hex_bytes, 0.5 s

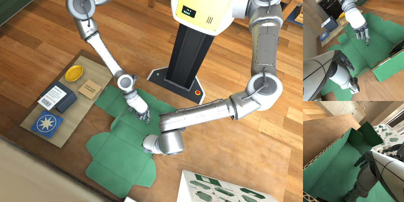R 21 973 416, -9 98 -16, 81 -2 -58, 63, tips 10 -4 133, 15 103 135, 7 48 74, -11 44 66. L 103 906 227, 26 95 -16, 83 -31 -47, 11, tips 16 -31 122, 18 -70 124, 7 -47 80, -11 -43 71. Base. Camera 989, 8 88 46, 100 -9 0

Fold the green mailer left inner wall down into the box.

8008008008008008008978008008008008008008008008008008008008007A89107EC7FB800E688037EB7FF80180F802800800800800800800800800800
